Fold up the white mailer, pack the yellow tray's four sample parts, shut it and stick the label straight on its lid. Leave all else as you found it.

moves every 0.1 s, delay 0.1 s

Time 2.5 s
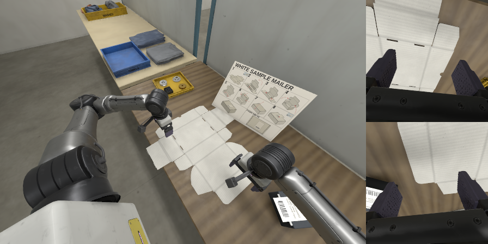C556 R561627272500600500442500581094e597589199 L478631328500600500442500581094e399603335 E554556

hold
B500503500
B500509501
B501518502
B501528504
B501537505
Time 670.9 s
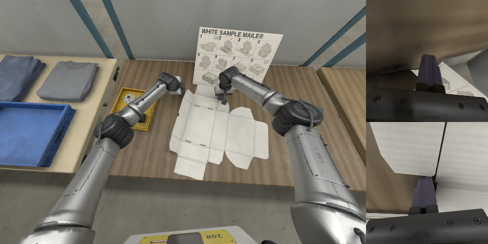C566 R559660364505600500400505498000e593592295 L499653375538583541501456590000e438605288 E496566

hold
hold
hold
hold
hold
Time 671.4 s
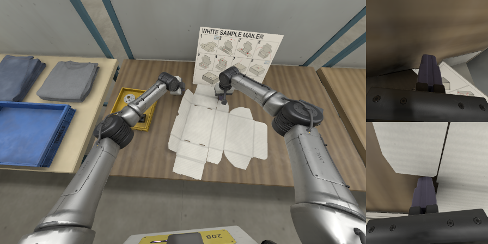C566 R559660364505600500400505498000e593592295 L499653375538583541501456590000e438605288 E496566

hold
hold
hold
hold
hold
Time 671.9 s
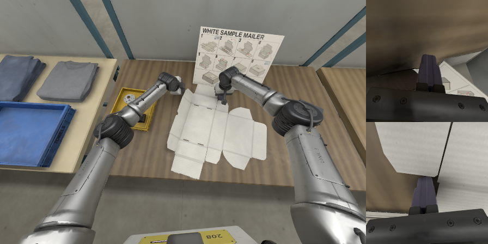C566 R559660364505600500400505498000e593592295 L499653375538583541501456590000e438605288 E496566

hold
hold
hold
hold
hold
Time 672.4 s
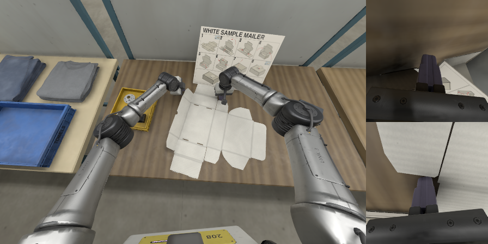C566 R559660364505600500400505498000e593592295 L499653375538583541501456590000e438605288 E496566

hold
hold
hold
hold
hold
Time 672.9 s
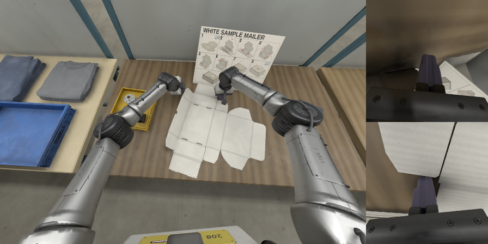C566 R559660364505600500400505498000e593592295 L499653375538583541501456590000e438605288 E496566

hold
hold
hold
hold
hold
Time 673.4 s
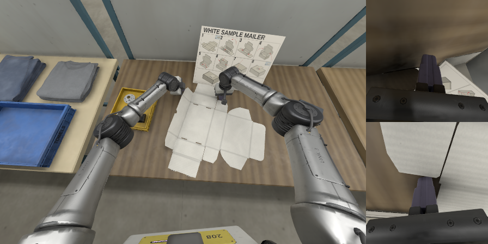C566 R559660364505600500400505498000e593592295 L499653375538583541501456590000e438605288 E496566

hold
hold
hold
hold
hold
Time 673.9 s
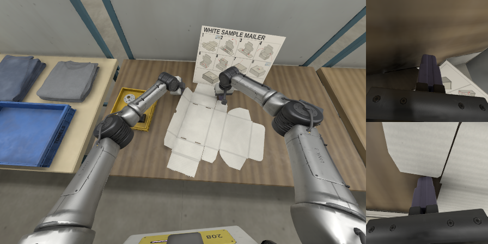C566 R559660364505600500400505498000e593592295 L499653375538583541501456590000e438605288 E496566

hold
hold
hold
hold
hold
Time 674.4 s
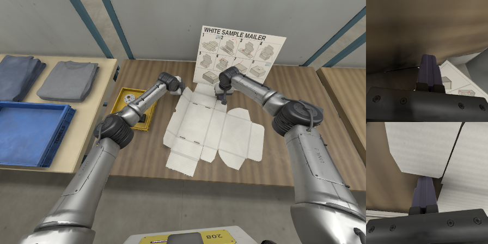C566 R559660364505600500400505498000e593592295 L499653375538583541501456590000e438605288 E496566

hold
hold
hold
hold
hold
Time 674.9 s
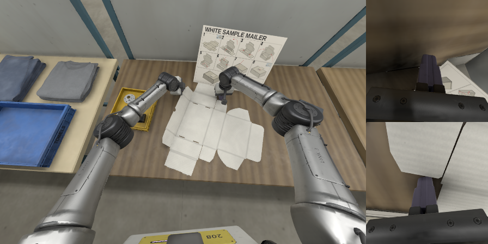C566 R559660364505600500400505498000e593592295 L499653375538583541501456590000e438605288 E496566

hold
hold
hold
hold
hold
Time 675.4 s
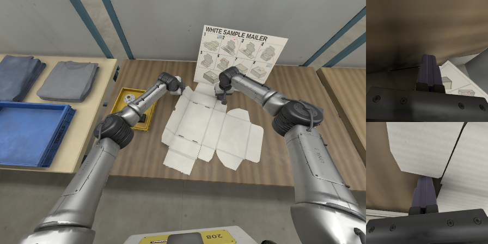C566 R559660364505600500400505498000e593592295 L499653375538583541501456590000e438605288 E496566

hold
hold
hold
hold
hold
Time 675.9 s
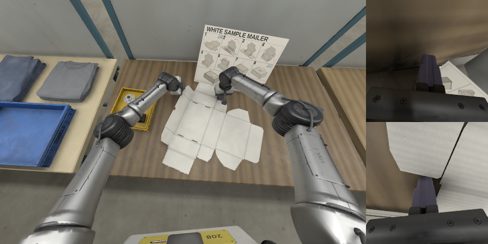C566 R559660364505600500400505498000e593592295 L499653375538583541501456590000e438605288 E496566

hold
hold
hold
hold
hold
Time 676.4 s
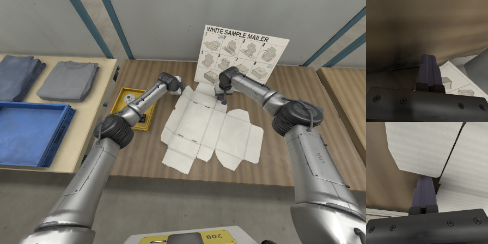C566 R559660364505600500400505498000e593592295 L499653375538583541501456590000e438605288 E496566

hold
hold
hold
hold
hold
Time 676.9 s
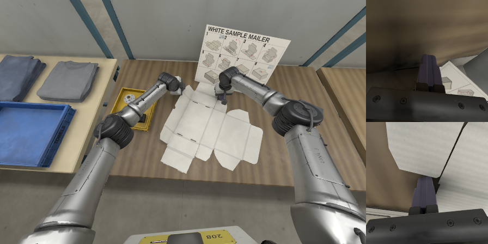C566 R559660364505600500400505498000e593592295 L499653375538583541501456590000e438605288 E496566

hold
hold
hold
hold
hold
